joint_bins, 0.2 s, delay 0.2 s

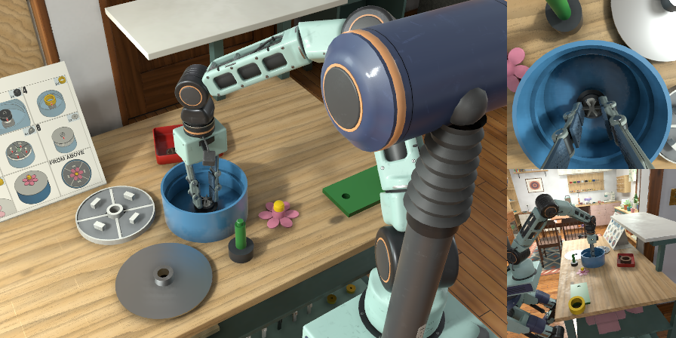R joints 25 41 59 100 -39 62 47, 502 140 53, -1 0 -100, 0 100 0, 28. Torso joints 221. Camera -370 543 932, 65 -40 -64, -53 -85 -1

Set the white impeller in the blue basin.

128 128 128 128 128 128 128 126 128
